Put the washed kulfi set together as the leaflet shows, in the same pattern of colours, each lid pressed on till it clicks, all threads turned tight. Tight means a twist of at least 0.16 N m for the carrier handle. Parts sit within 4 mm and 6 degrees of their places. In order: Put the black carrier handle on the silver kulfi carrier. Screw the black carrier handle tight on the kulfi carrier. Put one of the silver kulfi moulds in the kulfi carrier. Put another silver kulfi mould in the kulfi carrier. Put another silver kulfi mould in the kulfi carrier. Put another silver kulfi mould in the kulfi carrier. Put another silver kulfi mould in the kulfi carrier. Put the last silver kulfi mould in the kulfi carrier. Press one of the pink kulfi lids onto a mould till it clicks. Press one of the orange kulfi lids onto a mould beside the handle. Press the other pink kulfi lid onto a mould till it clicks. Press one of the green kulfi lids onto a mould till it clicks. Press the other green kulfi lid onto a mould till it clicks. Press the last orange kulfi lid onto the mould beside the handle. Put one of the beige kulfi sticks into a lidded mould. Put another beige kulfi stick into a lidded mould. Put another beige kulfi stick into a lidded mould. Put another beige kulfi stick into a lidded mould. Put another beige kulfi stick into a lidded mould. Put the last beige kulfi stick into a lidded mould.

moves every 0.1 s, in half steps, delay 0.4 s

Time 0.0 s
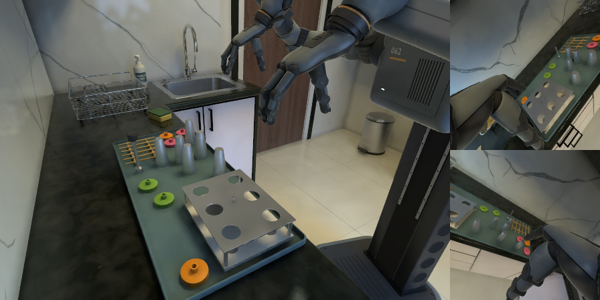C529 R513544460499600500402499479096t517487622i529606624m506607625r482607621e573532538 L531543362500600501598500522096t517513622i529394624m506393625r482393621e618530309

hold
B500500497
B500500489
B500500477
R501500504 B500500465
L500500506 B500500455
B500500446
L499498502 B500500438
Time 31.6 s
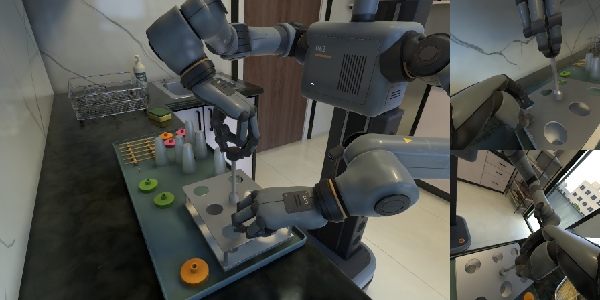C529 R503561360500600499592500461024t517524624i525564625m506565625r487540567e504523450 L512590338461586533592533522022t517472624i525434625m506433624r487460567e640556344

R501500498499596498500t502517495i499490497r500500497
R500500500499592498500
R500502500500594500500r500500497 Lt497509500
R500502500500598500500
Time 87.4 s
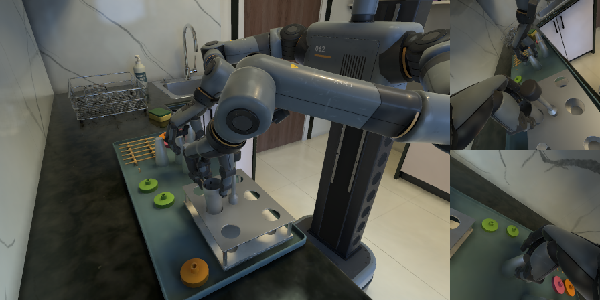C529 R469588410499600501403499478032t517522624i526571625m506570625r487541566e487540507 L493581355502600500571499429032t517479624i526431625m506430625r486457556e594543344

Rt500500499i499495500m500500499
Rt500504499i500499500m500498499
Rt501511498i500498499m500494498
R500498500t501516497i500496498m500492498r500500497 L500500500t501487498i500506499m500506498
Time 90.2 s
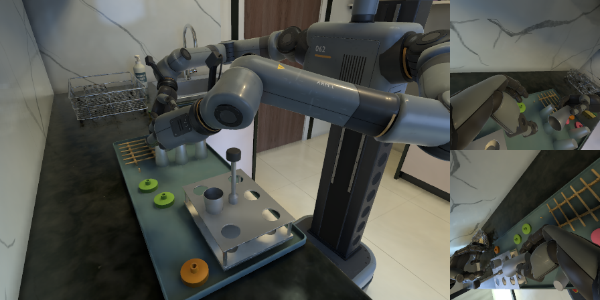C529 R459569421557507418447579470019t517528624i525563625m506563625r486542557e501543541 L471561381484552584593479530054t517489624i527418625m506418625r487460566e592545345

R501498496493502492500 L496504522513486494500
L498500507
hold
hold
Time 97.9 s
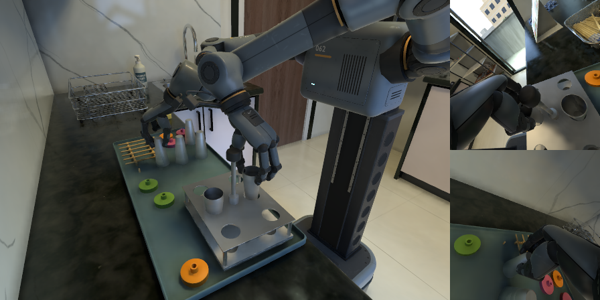C529 R447589421499600500402499518019t516529624i525563625m506566624r487542556e487537507 L513578364498600502423497564033t516481624i525432625m506430624r486457556e575493365

Lt501486497i500506498m500507498
L501510502t501488498i500505499m500506498
L501528502502500499500
L500542500504500499500t500488498
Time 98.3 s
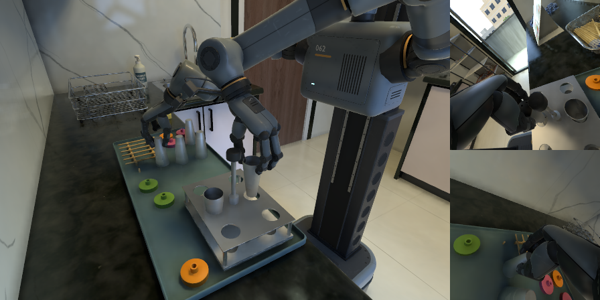C529 R447589422499600500402499518019t516529624i525563625m506566624r487542556e487537507 L513573364499600502423498564033t518480624i525431625m506430625r486457556e576488367

L499544498
L500540500
L500532500
L501524502
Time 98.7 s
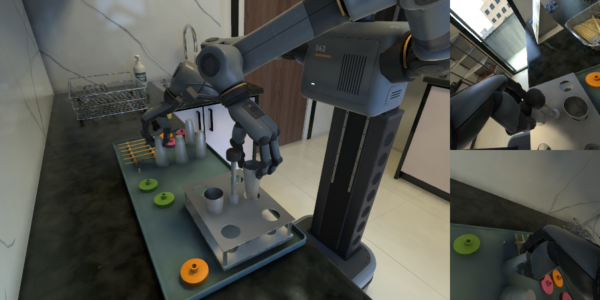C529 R447589422499600500402499518019t516529624i525563625m506566624r487542556e487537507 L513577364499600503423497564033t518480624i526431625m506430625r486457556e575490367

L500516500
L500508500
L500506500i500506499
Lt501486497i500507498m500508498
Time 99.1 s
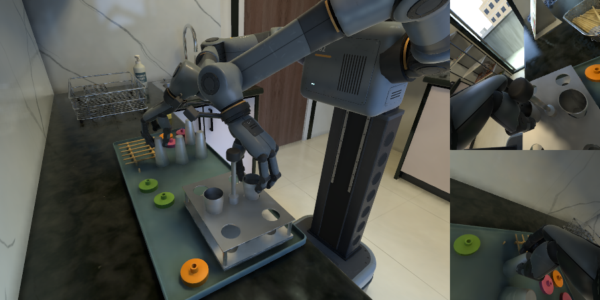C529 R447589422499600500402499518019t516529624i525563624m506566624r487542556e487537507 L513585364499600504423497564033t517480624i526431625m506430625r486457556e573494366

Lt501485497i499508498
Lt501484497m500509498
L500490500
L500464500
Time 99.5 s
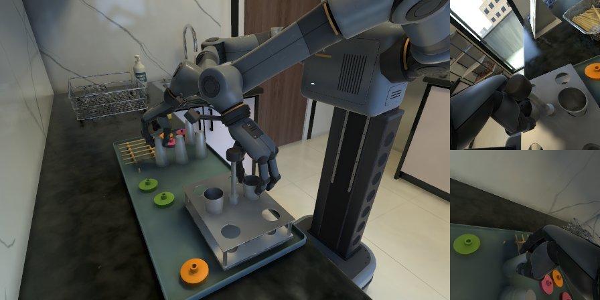C529 R447589422499600500402499518019t516529624i525563624m506566624r487542556e487537507 L513586364499600504423497564033t517480624i526431625m506430625r486457556e572495366

L499442498e514470506
L500436500e515468508
L501452502
L501478502
L499496498
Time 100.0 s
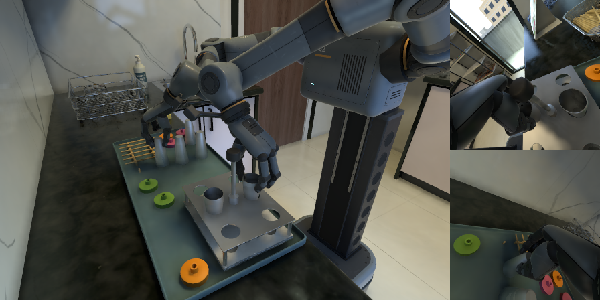C529 R447589421499600500402499518019t516529624i525563624m506566624r487542556e487537507 L513583364499600504423497564033t517480623i525431624m506430625r486457556e573493366

hold
hold
hold
L501494502499512498500
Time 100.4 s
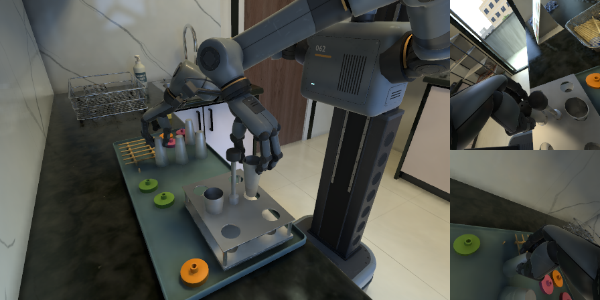C529 R447589422499600500402499518019t516529624i525563624m506566624r487542556e487537507 L513573364499600504423497564033t517480623i525431624m506430625r486457556e576488367

Rt503516495m500491496r500501500 L498488501499526498500
L498482501501538498500
L498482501501542496500
L499494502501534498500
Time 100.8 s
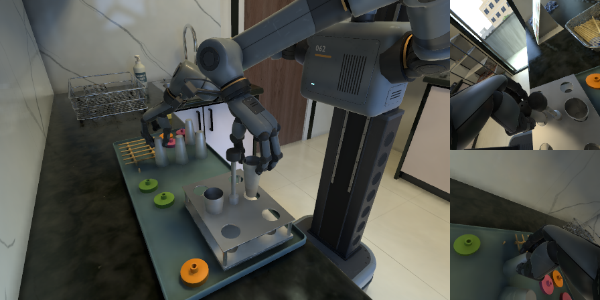C529 R447589422499600500402499518019t516529624i525563624m506566624r487542556e487537507 L513573364499600504423497564033t517480623i525431624m506430625r486457556e576489367

L499508502502520499500
L500510500500508500500
hold
hold
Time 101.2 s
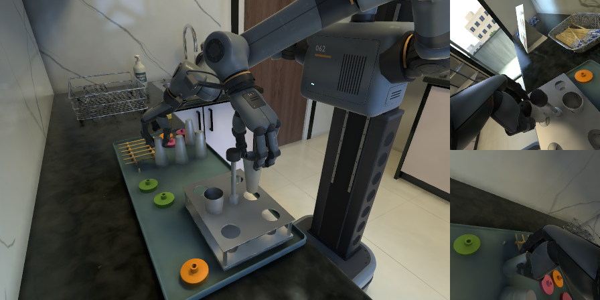C529 R447589422499600500402499518019t517528624i525563624m506565624r486543556e487537507 L513570364503600504442498581033t517480623i525431624m506430625r486457556e579486366

hold
L501520502
L501542502e486514502
L500548500e484516503
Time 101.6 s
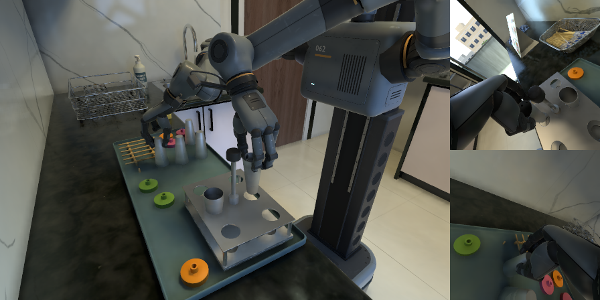C529 R447589422499600500402499518019t517528624i525563624m506565624r486543556e487537507 L513571364503600504450498586033t517480623i525431624m506430625r486457556e580486365

L499544498
Rt501517495m500492497 L500538500
L500532500
L500522500
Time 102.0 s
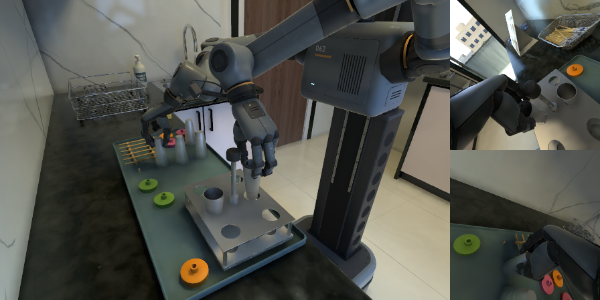C529 R447589422499600500402499518019t517528624i525563624m506565624r486543556e487537507 L513577365503600504450498586033t517480623i525431624m506430625r486457556e578488365

L500512500
L500506500
hold
hold
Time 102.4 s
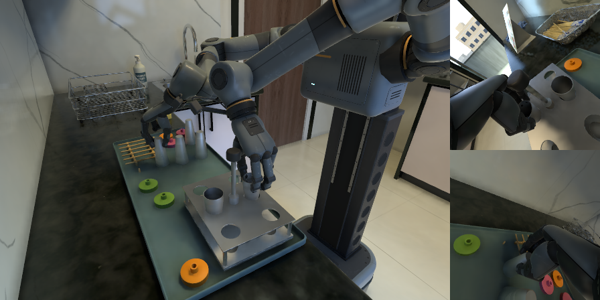C529 R447589422499600500402499518019t517528624i525563624m506565624r486543556e487537507 L513585365503600504450498586033t517480623i525431624m506430625r486457556e575492365

R500488500 Lt501492499i500504500m500505499
R500476500497500497500 L500500500t500501500i500501500m500501500
R499470502488502489500 Li500499500m500499500
R497472505477506479500 Lt500501500i500498500m500498500
R498472507469508473500 Lt500501500i500497500m500497500
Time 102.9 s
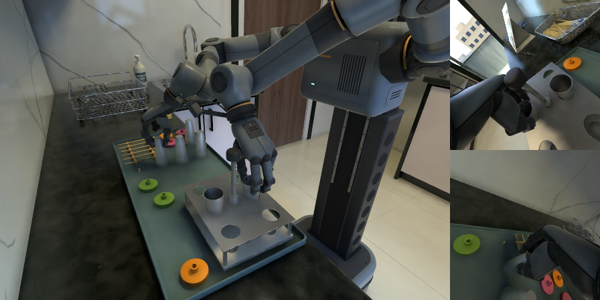C529 R447589422499600500402499518019t517528624i525563624m506565624r486543556e487537507 L513586365503600504450498586033t517480623i525431624m506430625r486457556e575493365

R500470508465508473500 L501494502t500502500i500497500m500497500
R502470508464508471500 L501470504t500508500i501490500m500490500r500501504
R504470507464508471500 L497444511t500507500i501490500m500491499r500502506
R505470509464508471500e513488544 L482436545t500504500r500502508
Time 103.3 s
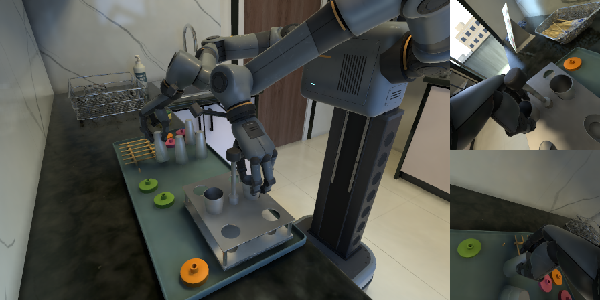C529 R447584422507599491402509519019t517528624i525563624m506565624r486543556e487536511 L513586364503600504450498586037t517483624i526430625m506429625r486457556e575493365

R507472508464508471500 L466442578505500503500e479478542
R505474509464508471500 L457454581521502515500r500500504
R507476510464508471500 L455466567540506530500
R510474505466508470500 L455476546556508542500r500500502
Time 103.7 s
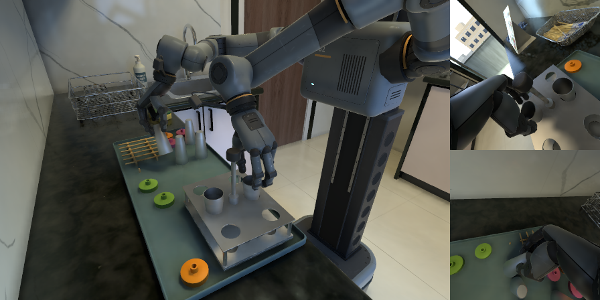C529 R448577422526590465408534520019t517528624i525563624m506565624r486543556e489535521 L512580366503600504450498586051t517488624i526421625m506420625r487459559e576490365

R515474500466508470500t500516495i500493498 L453480532562508549500
R513478502464510471500 L446486524564508550500
R513480502464508471500 L440488522567510551500e551546438
R511482503464508471500 L435490519565510552500
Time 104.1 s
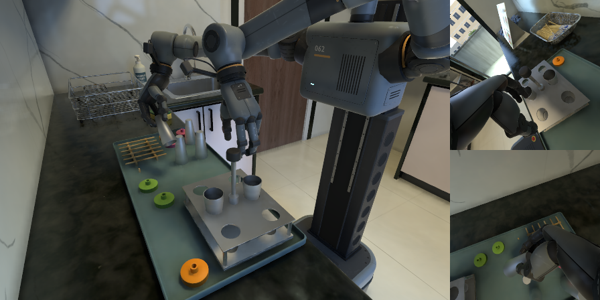C529 R449571424541569441419558512019t517528624i525563624m506565624r486543556e493533530 L503570383492598519453480586054t517489624i527418625m506418624r487460565e577486368

R515484500466508470500 L431492514565508552500
R517486495469506473500 L432496509564508550500
R516490489472506477500 L434498509562508549500
R511496488480504483500e506512507 L448502513549506540500
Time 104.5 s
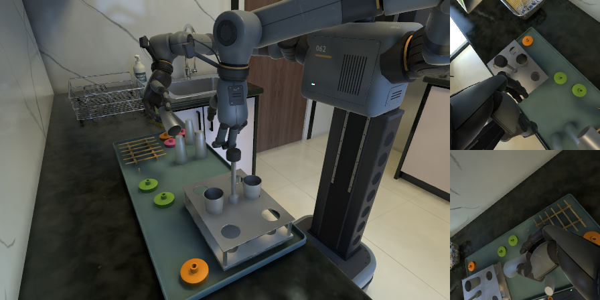C529 R453565423548541423434575499019t516528623i525563624m506566624r486543556e497534537 L491565391464570561474429566054t517489624i527418625m506418624r487460567e588493355

R507500494486502487500e502510501 L463504515533502528500
R504500499492502494500t503516496e503506503 L482502511517500514500
hold
hold
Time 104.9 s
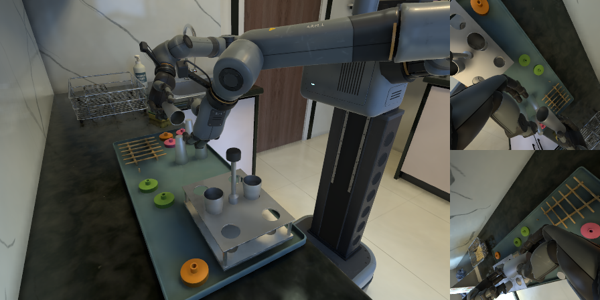C529 R457561421549512414450585483019t515528623i525563624m506566624r486543556e500538541 L475562395452519586509404526054t517489624i527418625m506418624r487460567e590512346

hold
hold
hold
R500500500 L490500517501498502500t500495500i500505500m500505500
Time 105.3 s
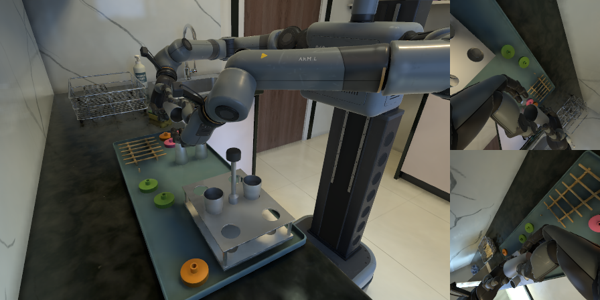C529 R457560420548503412454586478019t516528624i525563624m506565624r486543556e500539542 L470561398452499588521403511054t517489624i527418625m506418624r487460567e588522345

L485498534501494502500
L485498534t500495500i500505500m500505500
L488500522t500496500i500505500m500505500
L493500512t500496500i500505500m500505500
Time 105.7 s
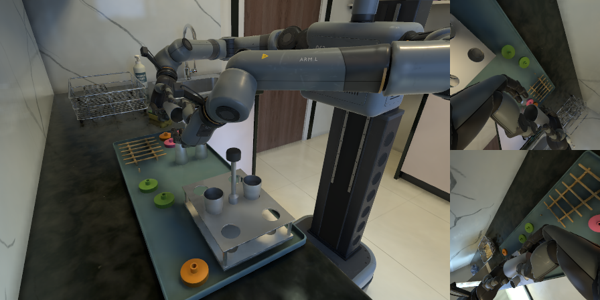C529 R457560420548504412454586478019t516528624i525563624m506565624r486543556e500539542 L470562397452499588521403511054t517489624i527418625m506418624r487460567e589522345

Lt500496500i500505500m500505500
Lt500496500i500505500m500505500
Lt500496500i500505500m500505500
Lt500501500i499506500m500499500
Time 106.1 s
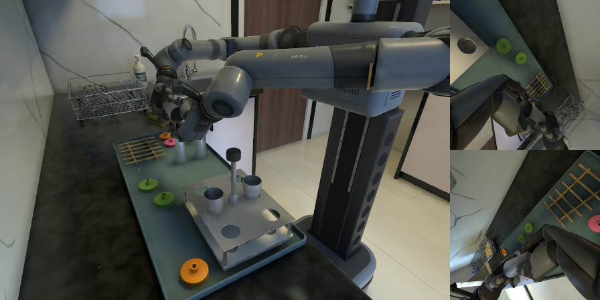C529 R457560420548504412454586478019t516528624i525563624m506565624r486543556e500539542 L467561404450499586521403511043t517484624i526424625m506424624r487460567e585521347

Lt500494499i500502499m500502499r500500499
Lt501488498i500504499m500504499r500500497
Lt501487498m500505499
Rt501512497i500494499m500494498 Lt501489498i500505499r500500497
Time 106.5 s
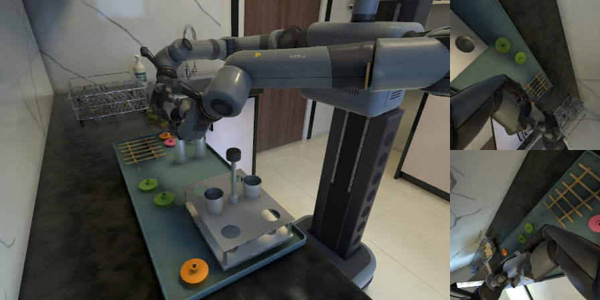C529 R457560420548504412454586478019t517528624i525563624m506565624r486543556e500539542 L467561404450499586521403511035t517481624i526429625m506429625r487460567e585520347

R501500502t500504499i500498499m500498499 Lt501489498i499507498m500507498r500500497
R499500502t500499500i500501500m500501500 Lr500500497
Rt500499500m500501500 Lr500500497
Rt500498500i500502500m500502500
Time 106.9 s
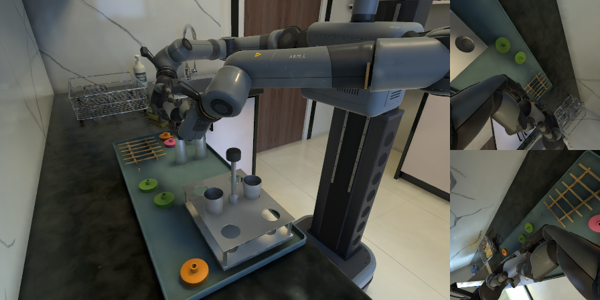C529 R457560420548504412454586478019t517528624i525563624m506565624r486543556e500539542 L467561404450499586521403511033t517479624i526430625m506429625r487460564e585520347

Rt500498500i500503500m500502500 Lm500506499r500499497
R499500504t500494500i501507500m500506500r500499502 L503500495
R491498519t500490500i501511500m500510500r500499505 L509496474492504500500e505492496
R483498534504498505500t500492500m500508500r500499505 L517492449481510499500t501488498i500506499r500499498e513484494
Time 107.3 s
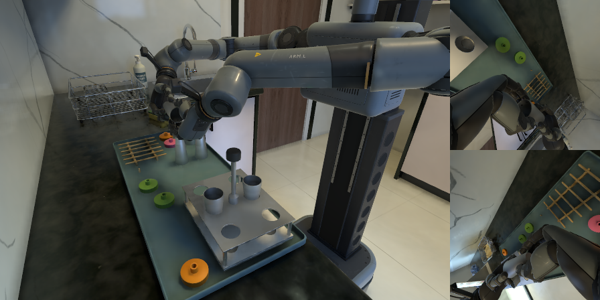C529 R457560420548504412454586478023t516526624i525564625m506567624r486543556e500539542 L467561404450499586521403511033t517479624i526430624m506429624r487460560e585520347

R486504531519490522500r500499505 L517484420463520500500t501487498m500506498e510470499
R497512518534482540500r500499505 L513476401444528500500r500499499e498464507
R506516505541478549500i500501500r500499505 L514472390435532500500t501486498i499507499m500507498e493462510
R512518497544476550500 L518472391435534500500t501484497i499508499e493462512
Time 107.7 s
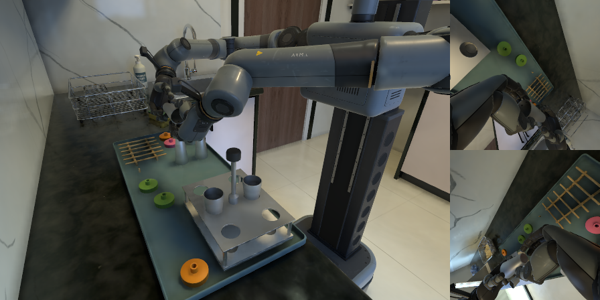C529 R456560423548504412454586479038t516519624i526573625m506575624r487542559e501539542 L468561400451503587522404515033t517480624i526430624m506429625r487459558e586520347

R515520494544478550500 L526476395434532500500i499508498m500508497e498462509
R516522491544478550500 L537478398431532499500e516460504
R518522491544478550500 L549484405431534499500e530464496
R519522488544476550500 L562492411434534500500e544468487
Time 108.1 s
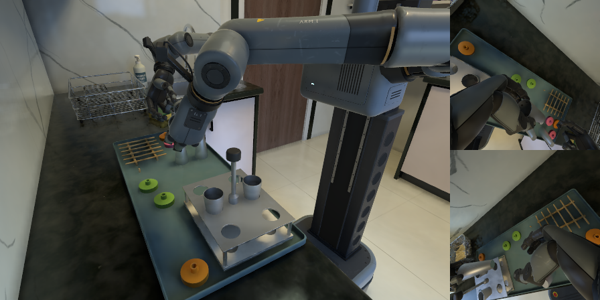C529 R455564427553540425432573491044t516517624i526577625m506577624r487541566e500533542 L472558379470539587528416547033t517479624i526430625m506429625r486458557e586513348

R519526488544476550500 L571508421434534500500e563474482
R519526488542478550500 L576522430434532500500e571484479
R519526488541478549500 L572544446435532498500e570492482
R516528489540480545500 L562562463439530499500
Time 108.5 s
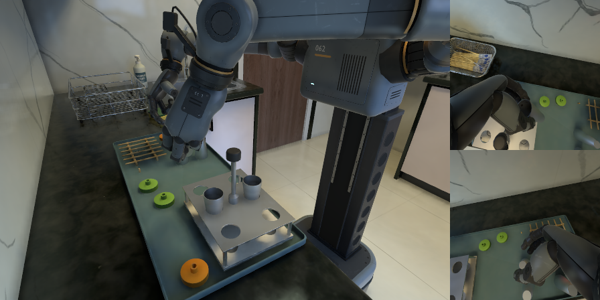C529 R458571427541579454411545498044t516516624i526577625m506577624r487541566e496531536 L482555356489577562544448573032t516479624i526431624m506429624r486458557e590505348

R510526493529484535500 L537566483454522501500
R505524496519490522500 L513556496473514500500
R502516499509496510500 L501532502487508499500
L499510502
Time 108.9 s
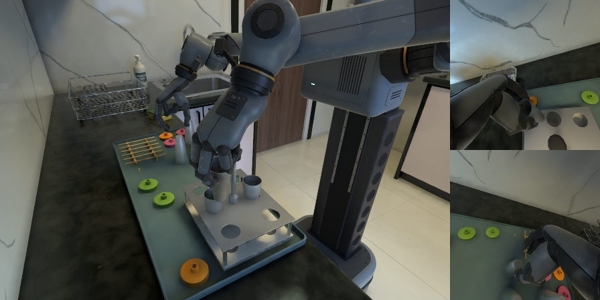C529 R461577426513598488401512491044t516516624i526577625m506577624r487541566e491533526 L498563340499598519563486577032t516479624i526431624m506430624r486458557e604501344

hold
hold
hold
hold
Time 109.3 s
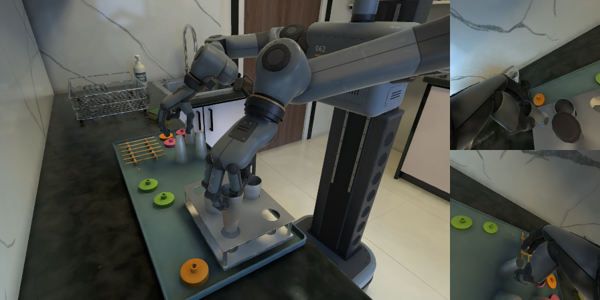C529 R461581425499600501401499485044t516516624i526577625m506577624r487541566e489536520 L501573338500600501570499571032t516479624i526431624m506430624r486458557e608504342

R499520498500498500500t501506500i500495500m500496500 L498520501501500498500
R501540496 L496538499501500496500t502484497
R501540498i500495500m500496500 L496546499501500496500
R501526498t500505500i500495500m500496500 L498544499
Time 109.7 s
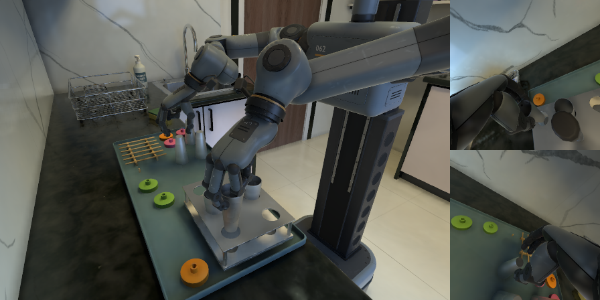C529 R461581425499600500401499485044t516516624i526577625m506577624r487541566e490536520 L501573339500600501570499572032t516479624i526431624m506430624r486458557e608504342

R502514499t500504500i500495500m500496500 L502538499e491512498
Rt500504500i500495500m500496500 L502528501e494506500
Rt500505500i500495500m500496500 L501518502
Rt500505500i500495500m500496500 L500512500
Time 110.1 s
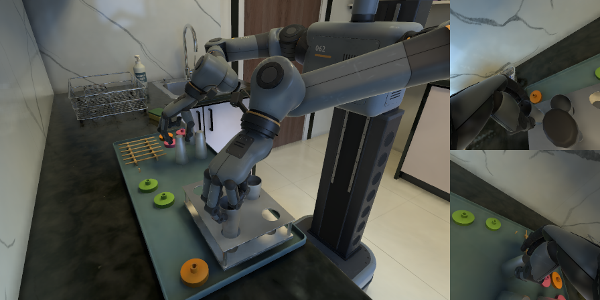C529 R461588425499600501401499484034t517522624i526572625m506573624r487541566e490539520 L500581338502600502570497572032t517479624i526431624m506430624r486458557e605507342

Rt500505500i500495500m500496500 L500506500
Rt500499500i500499500m500496501 L500502500
Rt500504499i500498500m500499500
Rt501511497i500496499m500498499r500500498
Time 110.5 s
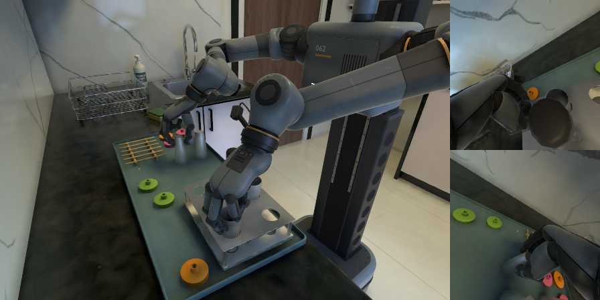C529 R462589425499600500401499484024t517527624i525566625m506568624r487541566e490540520 L501586339502600502570497572032t517479624i526431624m506430624r486458557e604509341

R500498500t501515496i500494498m500497498r500500497 Lt501487498i500506499m500506499
R498486501497502497500t501513497m500496498 Lt500496500i500502500m500502500
R498474501493504492500t501512497i499493498m500494498r500500497 Lt500501500i500499500m500499500
R498470501481508478500r500500497 L502500499t500501500i500499500m500499500
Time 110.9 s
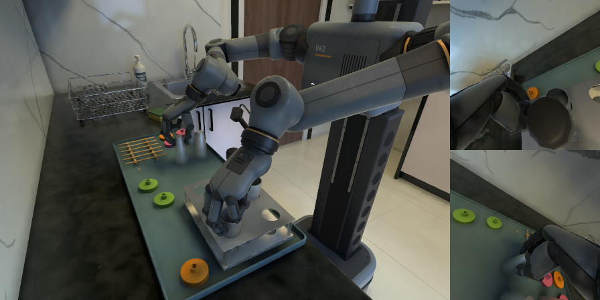C529 R462589425499600500401499484022t517527624i525564625m506566625r487541566e490540520 L501587338502600502570497572032t517479624i526431624m506430624r486458557e604509341

R496472499469512465500t501512497 Lt500501500i500498500m500498500
R493474498463514459500t502514497i499492498m500493498r500500497e513486538 Lt500502500i500497500m500498500
R494476495463514457500t502515496e512484534 L498494501t500505500i501493500m500494500r500501502
R494476493461514457500t502516495i499491497m500492497r500501497 L498474501t500508500i501490500m500491500r500501505
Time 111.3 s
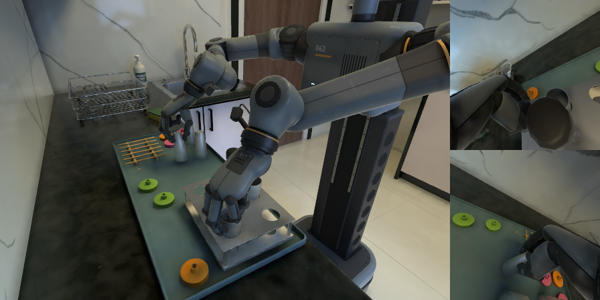C529 R462585424504600496401503486020t517529624i525564625m506567624r487541563e490538521 L501587338502600502570497572035t517481624i526430625m506429625r486458557e604509341

R495476491461514457500t502517495 L494452502506496500500t500506500r500502506
R495478491463516457500t502516495r500501498 L470438513528484504500r500501506
R497482490463516457500 L444440529552474508500r500501505
R495484491460516455500 L429448543563470509500e453494516
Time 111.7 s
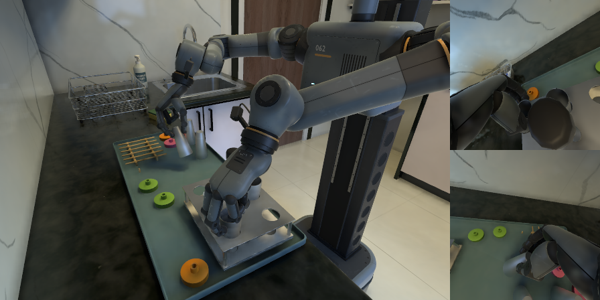C529 R461580423531589468405530492019t517529624i525564625m506566625r487541559e492536528 L501586338502600502570497572043t516484624i526425625m506424625r487458558e604509341

R497486488460516455500 L428456554565468508500r500500502
R501484487461514457500 L438460568563468509500r500500501
R502484485463514457500r500501499 L456466579563468509500
R504486484463516457500 L471470587565468508500
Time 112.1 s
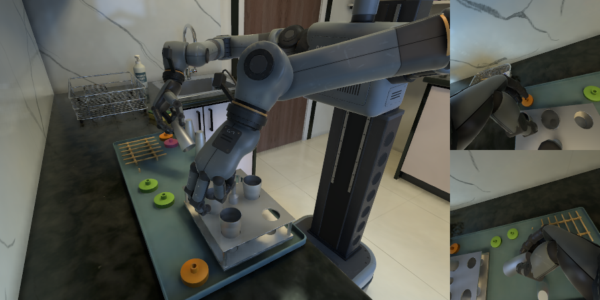C529 R462574419551562440418557489019t517529624i525564625m506566624r487542557e495537534 L492573344496596529560479577054t516489624i527418625m506418625r487460565e601507343

R507490481463516457500 L483474592565466510500e510510493
R507492481463514459500 L495480597563468509500
R508492483466512462500 L502486595559470508500
R506494486473510470500 L499496577546478508500
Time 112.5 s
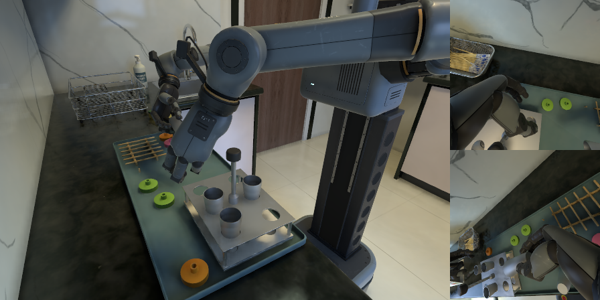C529 R462570415557522421439576477019t517529624i525563625m506566624r486542557e498542537 L479564361479571567543445572054t516489624i527418625m506418625r487460566e593509345

R507498490481508478500 L497502555531486506500
R505500494490504488500 L496504528515492502500
L498504509506498500500
R500500500
